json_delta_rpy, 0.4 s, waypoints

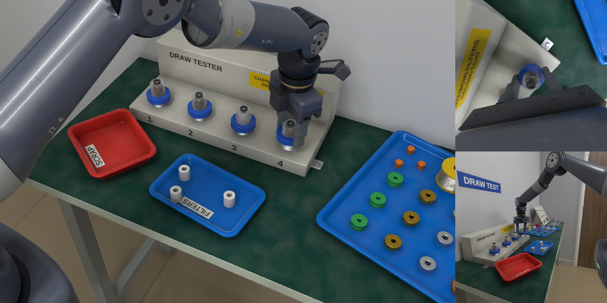R 642 -194 68, 1 0 -100, -52 -85 0, 49. Base. Camera -19 -460 722, 60 37 -71, 53 -85 0

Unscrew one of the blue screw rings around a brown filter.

{"arm": {"position": {"x": -0.8, "y": 1.0, "z": 0.0}, "rotation": {"roll": -0.1, "pitch": -0.1, "yaw": 0.4}, "grip": 0.58}, "base": {"forward": 0.0, "left": -0.1, "turn_left": 0.0}}
